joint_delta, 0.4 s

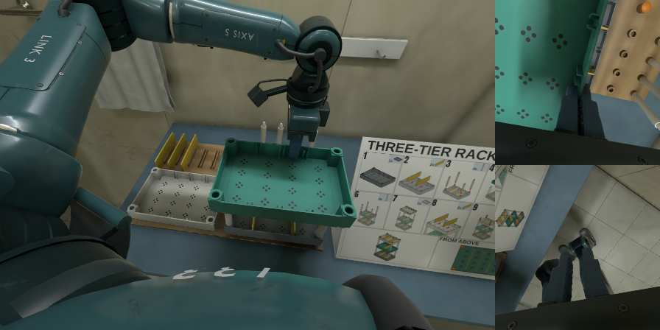R joints 131 72 -121 131 -76 88 -99, 330 -280 254, 1 1 -100, -43 -90 -1, 14. L joints 109 32 -107 102 -75 81 -3, 447 115 232, 0 0 -100, 94 35 0, 3. Torso joints 404. Base. Head 29 47. Camera 99 38 552, 60 33 -73, 48 -88 0

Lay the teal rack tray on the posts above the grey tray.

R500501500501500500500500 L472482500392496511414497 B500500500 E500500
